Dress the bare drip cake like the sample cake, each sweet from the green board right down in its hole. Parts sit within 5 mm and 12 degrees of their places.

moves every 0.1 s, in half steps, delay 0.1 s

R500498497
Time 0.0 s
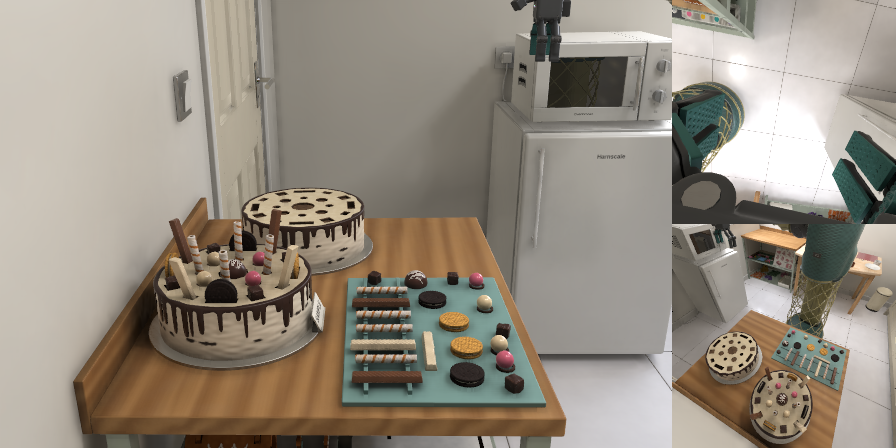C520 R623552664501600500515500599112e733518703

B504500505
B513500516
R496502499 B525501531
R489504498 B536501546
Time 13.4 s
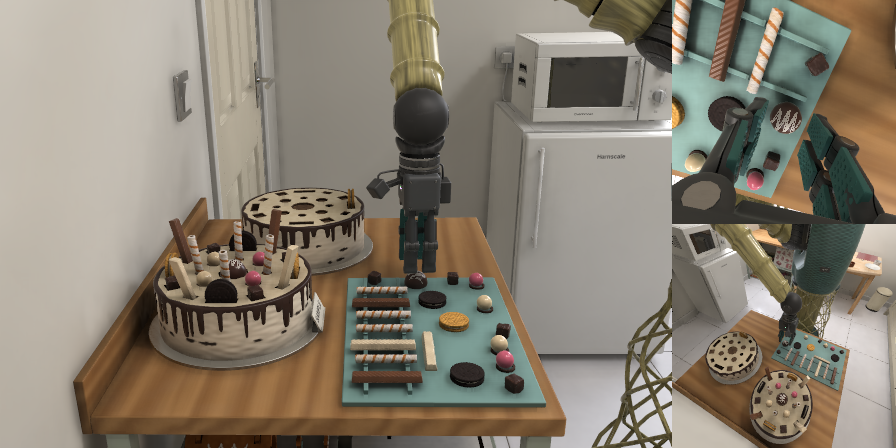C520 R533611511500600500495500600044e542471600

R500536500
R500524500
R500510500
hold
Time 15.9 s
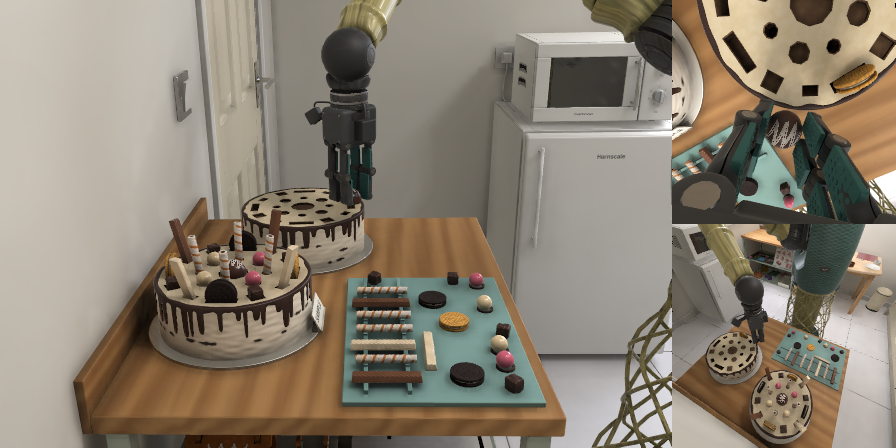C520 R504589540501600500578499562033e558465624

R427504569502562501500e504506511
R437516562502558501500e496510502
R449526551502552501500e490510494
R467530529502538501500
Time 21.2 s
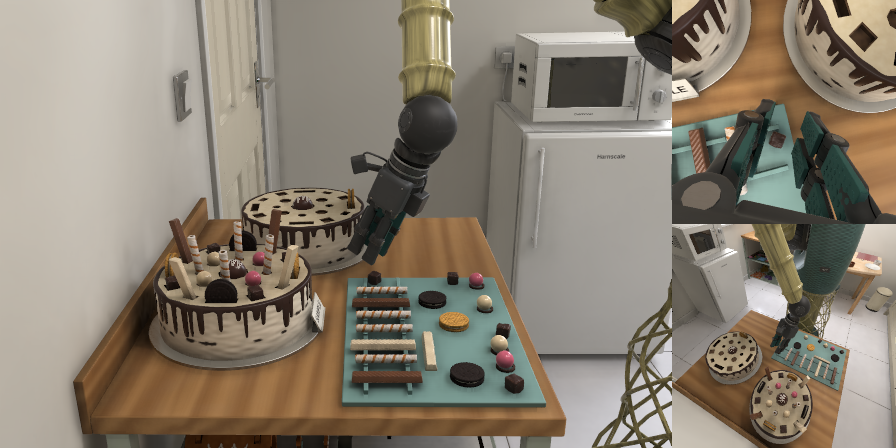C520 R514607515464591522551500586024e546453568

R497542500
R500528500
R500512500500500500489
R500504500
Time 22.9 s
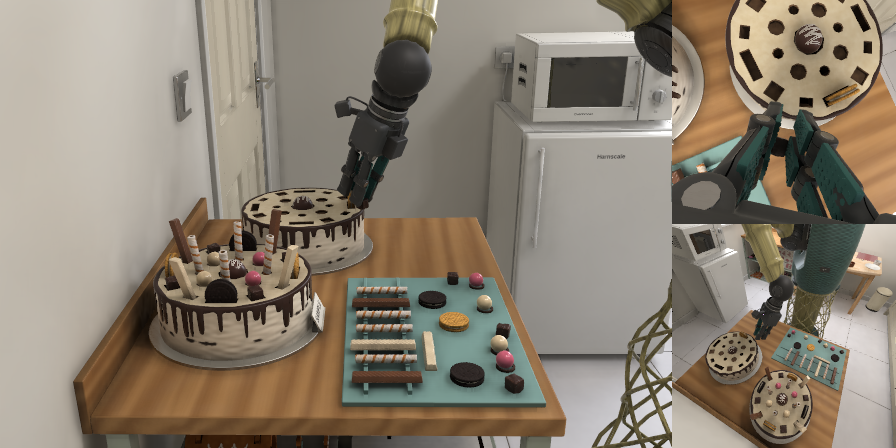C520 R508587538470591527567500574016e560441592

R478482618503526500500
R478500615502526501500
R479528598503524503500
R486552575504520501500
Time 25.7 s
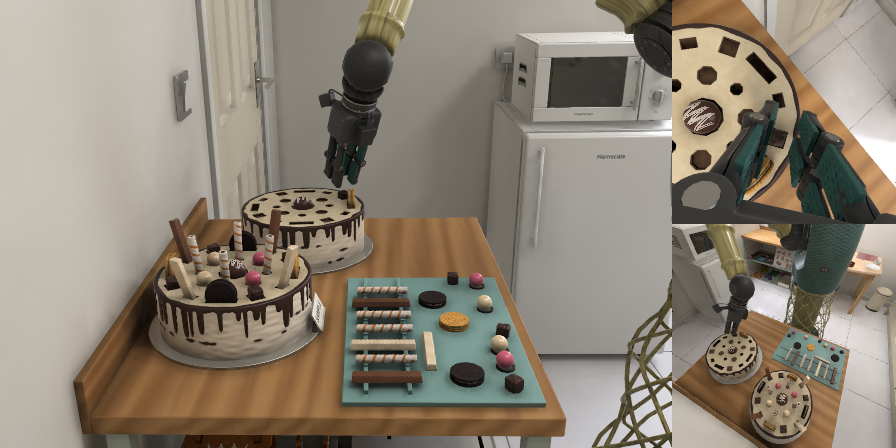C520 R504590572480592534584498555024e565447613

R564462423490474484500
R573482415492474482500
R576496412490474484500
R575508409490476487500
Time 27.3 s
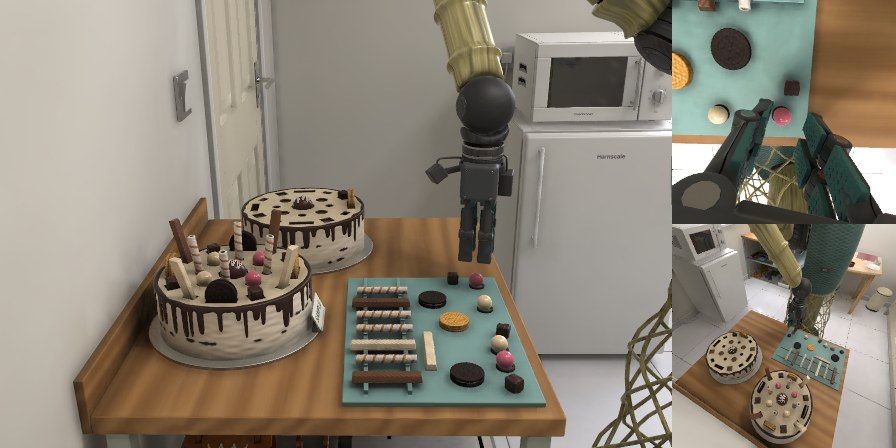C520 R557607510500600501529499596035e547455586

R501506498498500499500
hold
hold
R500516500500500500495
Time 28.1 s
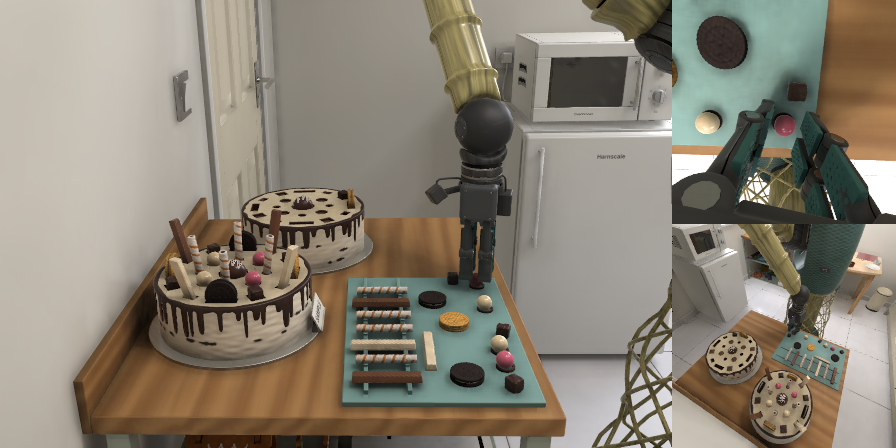C520 R557615509501600500529500596030e543461582

R500510500500500500487
R500504500
hold
hold
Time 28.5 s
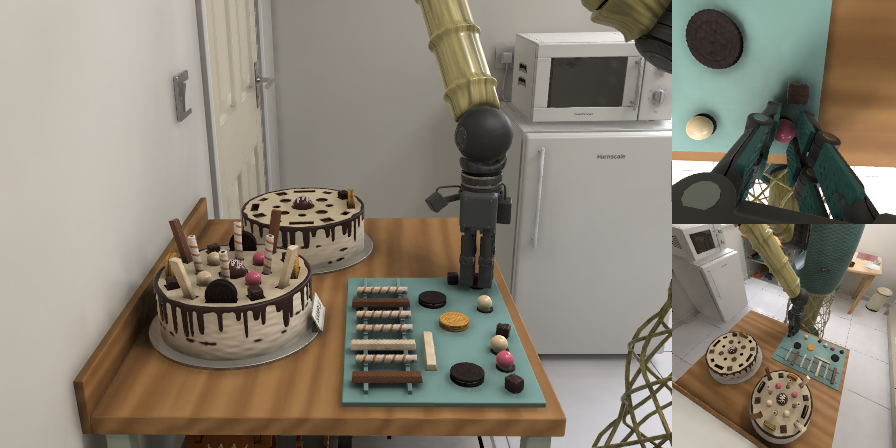C520 R557617509501600500529500596018e541464580

R500498500
R500488500
R497472500500502500500
R485448508500506500500
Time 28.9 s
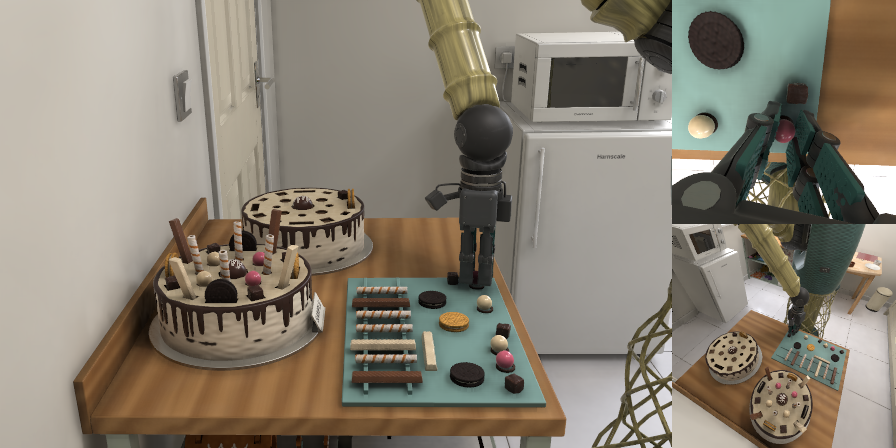C520 R557615509501600500529500596018e542463581

R470430519502510501500
R449428535500514500500
R428436547500518500500
R413450555500518500500
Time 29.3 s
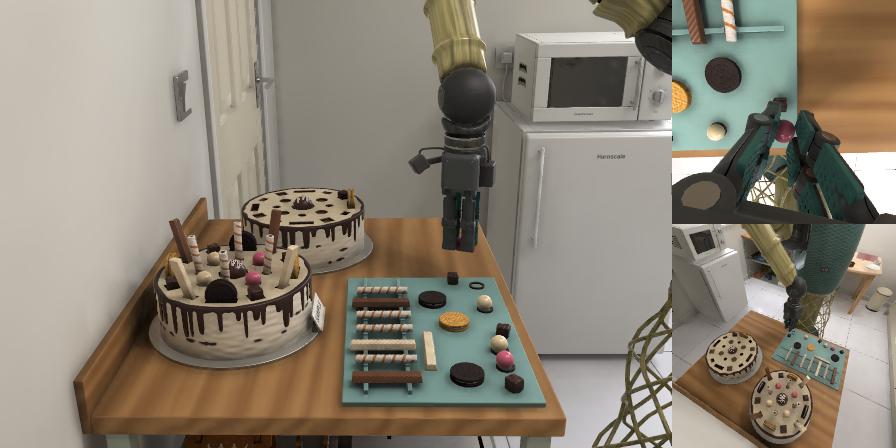C520 R549601515500600500537500593018e550455593

R408462558501518498500
R408470558501518498500
R407476560502518501500
R404484563502518501500
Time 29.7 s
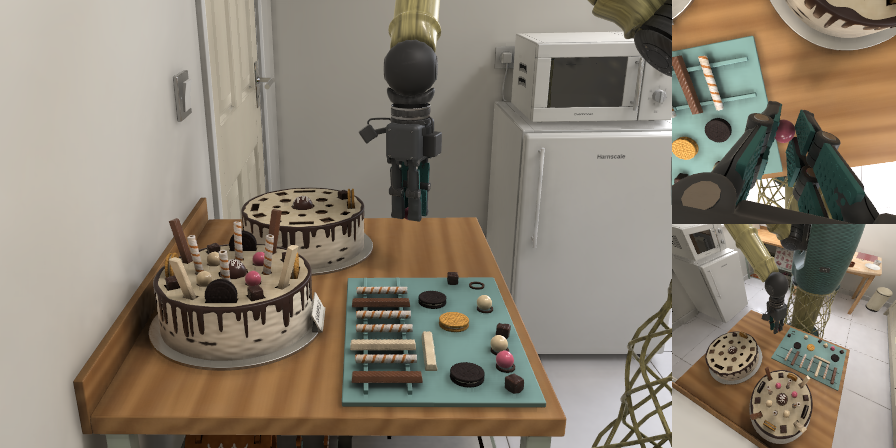C520 R529593528501600500549500587018e557456613

R403490561502518501500
R403494561502518501500
R404500560502518501500
R412508556502518501500e492520512
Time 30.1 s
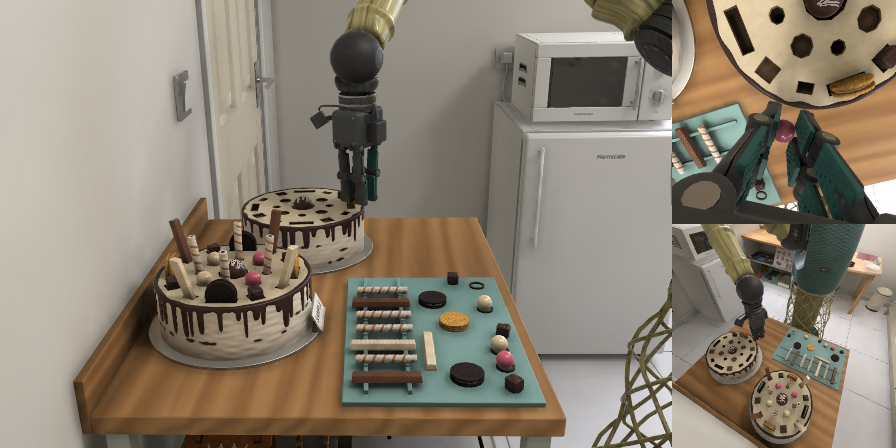C520 R508591541502600500561499580018e559462623

R424514548502516501500
R450516531502512501500
R474516515502508501500
R490508505
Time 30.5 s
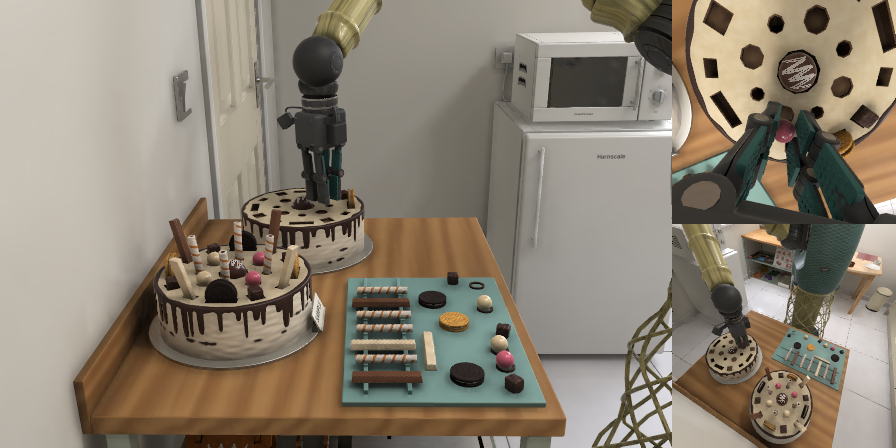C520 R494594551502600500569499573018e557467626

hold
R501500498500500503500
hold
hold
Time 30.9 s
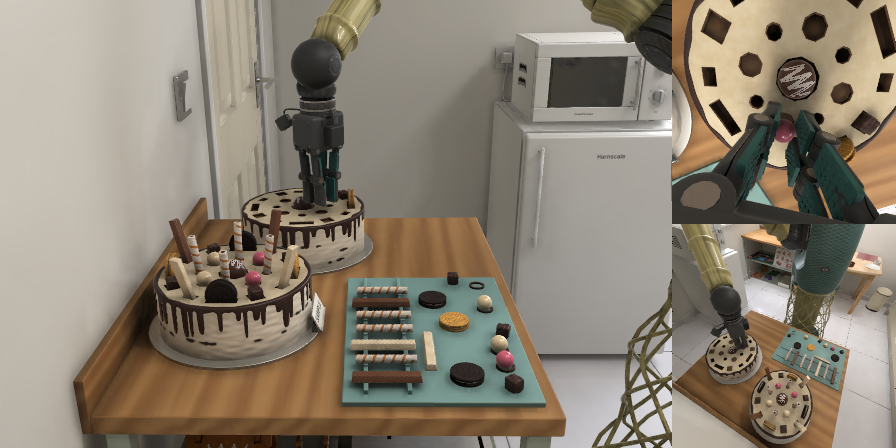C520 R493595551501600500570500572018e557467625

R501508498
R501516498
R501518498
R501514498
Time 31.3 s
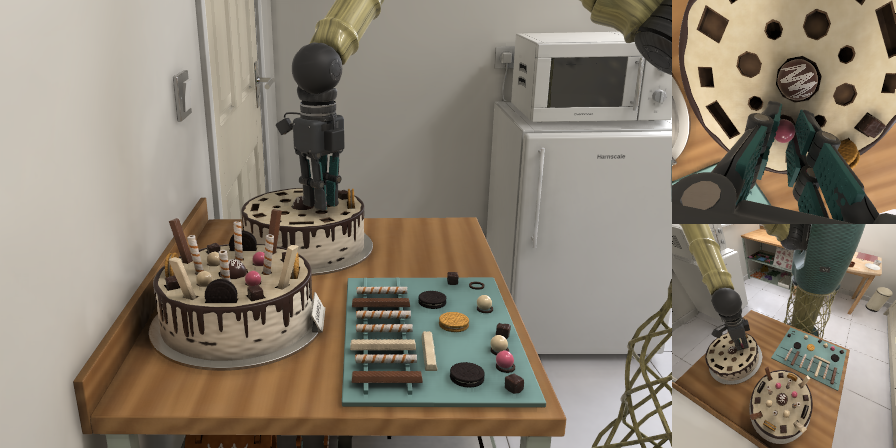C520 R493597551501600500570500572018e556468625

R501510498
R500508500
hold
hold
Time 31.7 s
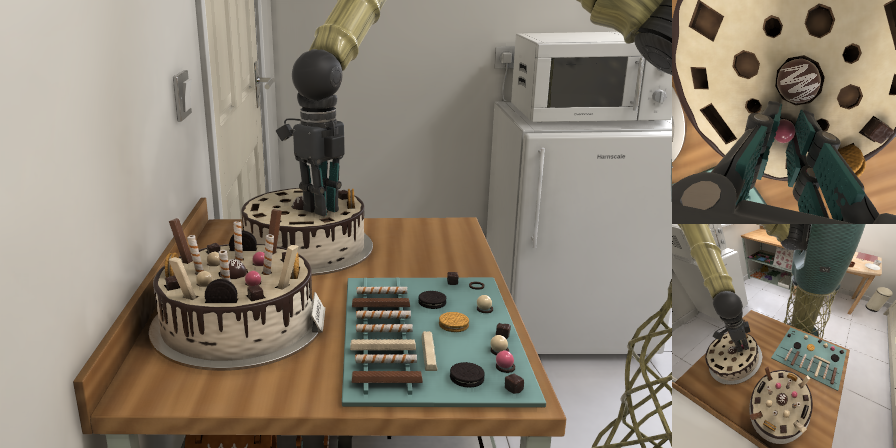C520 R493600551501600500570500572018e555469624

R501500498
hold
R501500498500500500511
hold
hold
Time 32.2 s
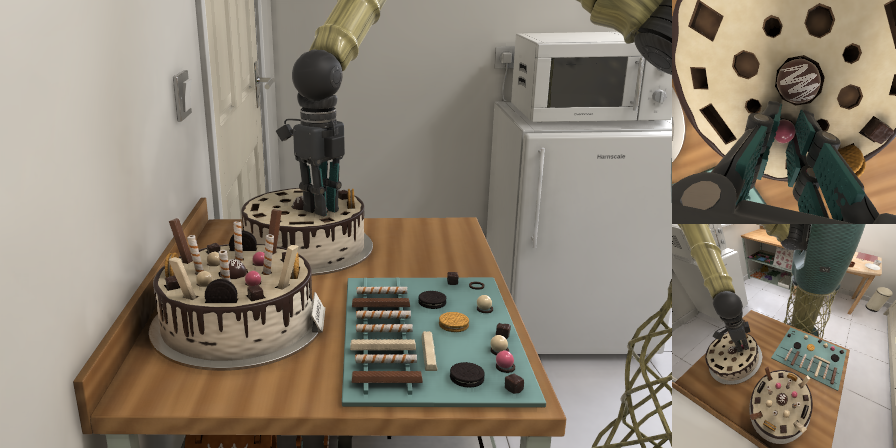C520 R493600551501600500570500572019e555469624

hold
R501496498
R501488498
R501478496502500501500
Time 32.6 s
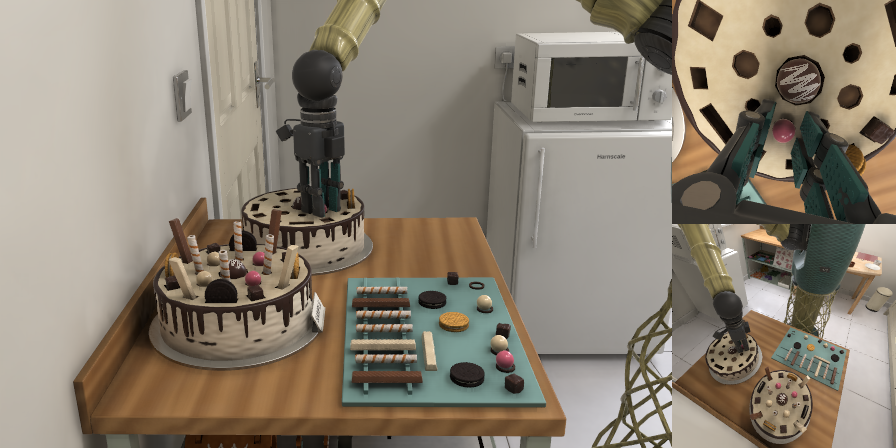C520 R493600551501600500570500572029e555469624

R507474485501494508500
R516474469501486517500
R530478441503480527500
R540480416505474531506
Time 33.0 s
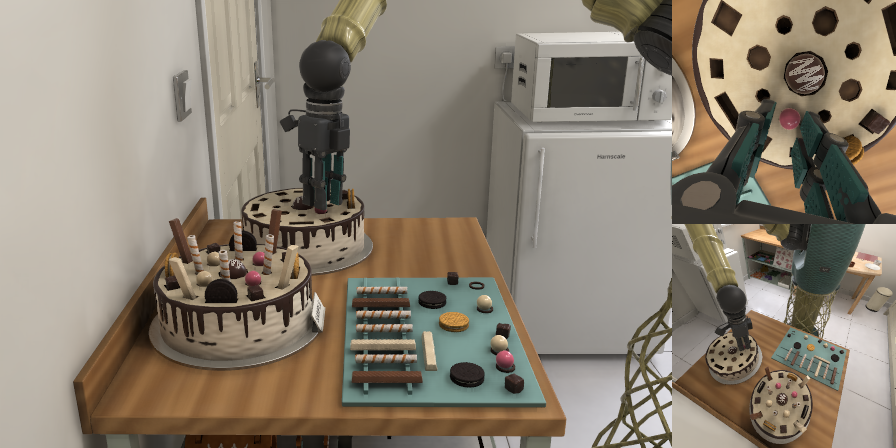C520 R495595548494600500566504575029e557465624

R548484399507474532500
R550490393508476531500
R551496391509476529500
R550498393509476529500
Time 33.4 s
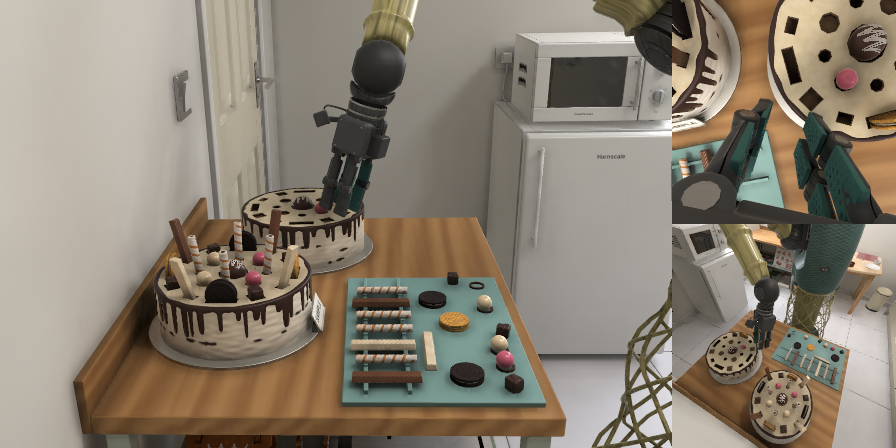C520 R504592528471596502549513586035e556451604

R550502393509478529500
R548506391509480529500e475500379
R547508390511480528500e476510369
R547512393513480527500e482512352
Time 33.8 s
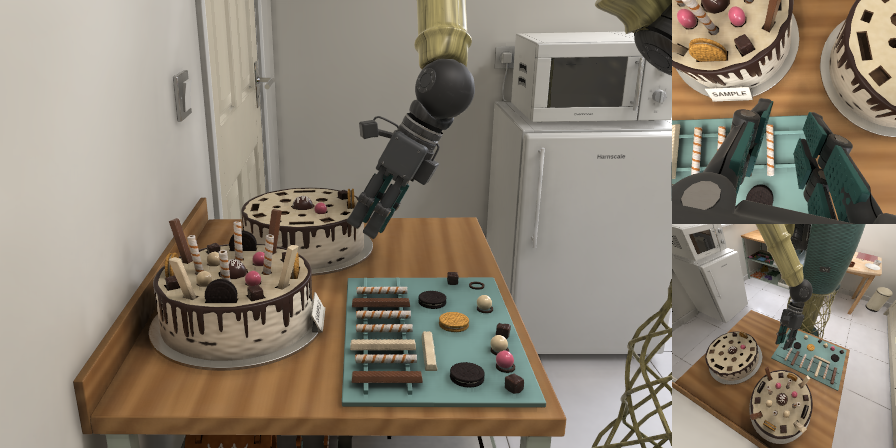C520 R515592504450586502530515594035e552447576

R547516393515480529500e490518336
R546524394516480530500e500528328
R537532405516482530500e506540331
R528538421516484527500e510546348
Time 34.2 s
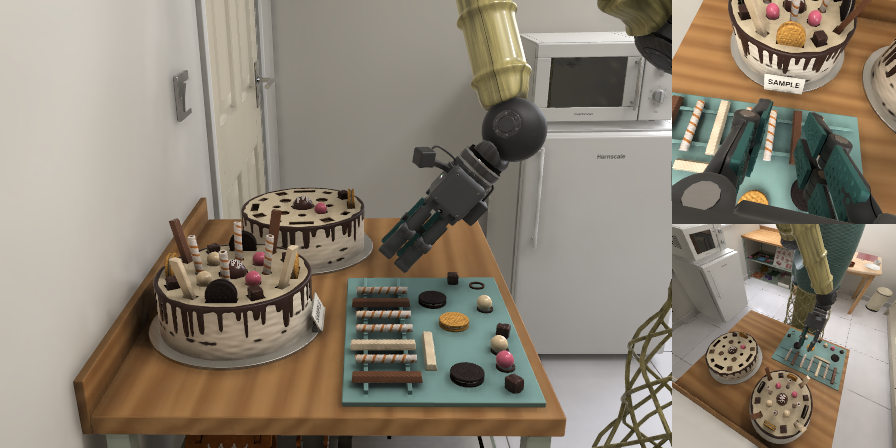C520 R525595481432573503513508599035e550451541

R516534451513488519500e509542394
R507528480507494511500
R501514496
R500504500
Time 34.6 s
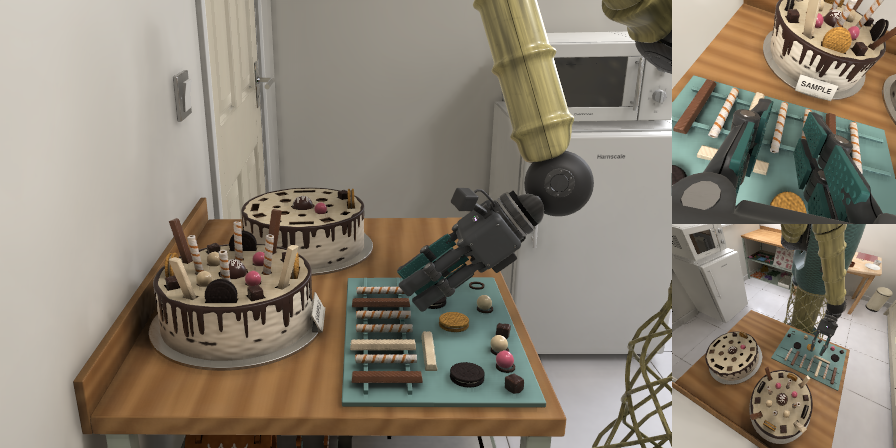C520 R529603469422562503504500600035e551459517

R500500500
hold
R499502502500500500483
R493518502
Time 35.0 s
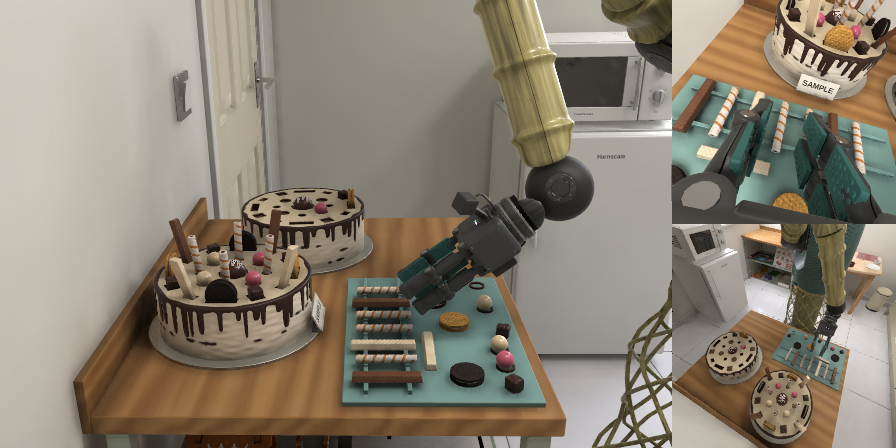C520 R529603469421562503504500600035e551460516

R487536502502500501500
R483544501
R484542500
R492528501
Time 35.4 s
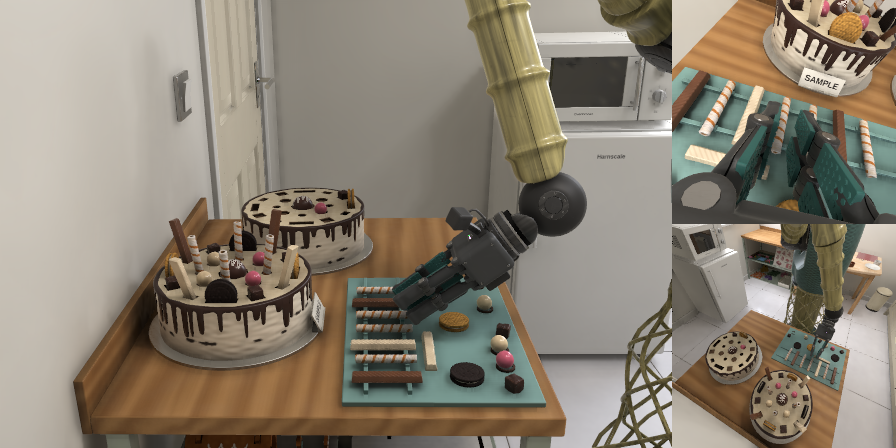C520 R526610469421561503504500600018e549466514

R496514502500500500491
hold
hold
hold
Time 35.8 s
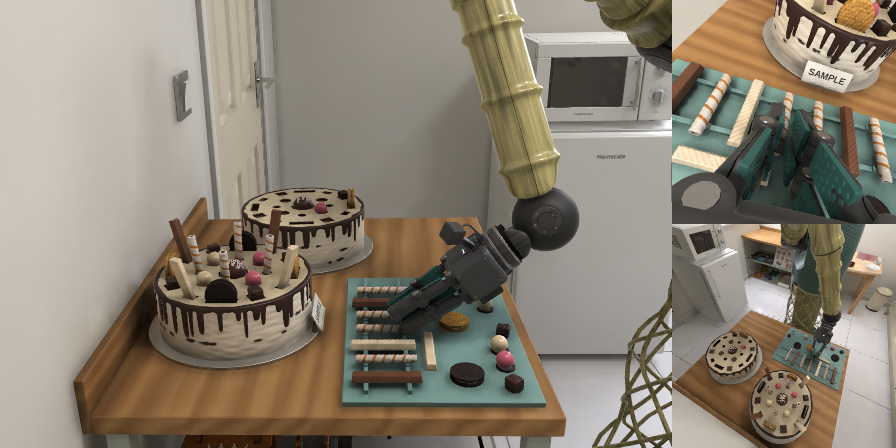C520 R525614469421561503504500600011e547469513

R500498500498500499497
R500486500500500497500
R497466503498502493500
R490438515493504484500
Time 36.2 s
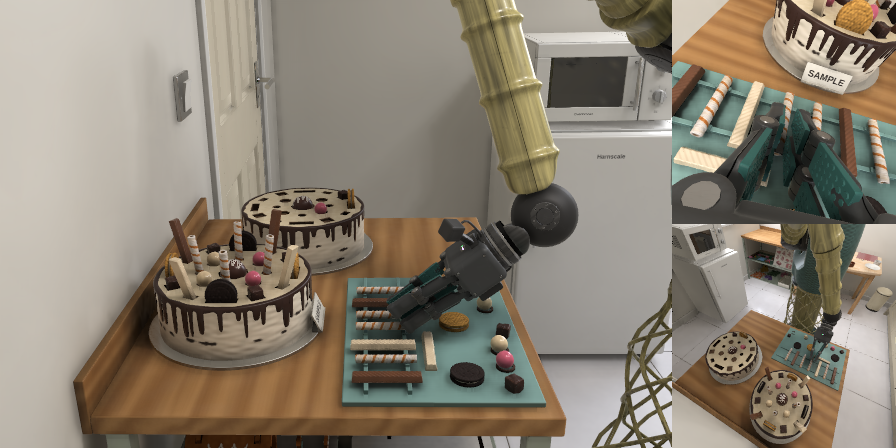C520 R525612469422563503504500600010e547468514

R481416531489506472500
R471416552486508461500e510414669
R462424565484508457500e513430685
R453436576484510457500e519448680
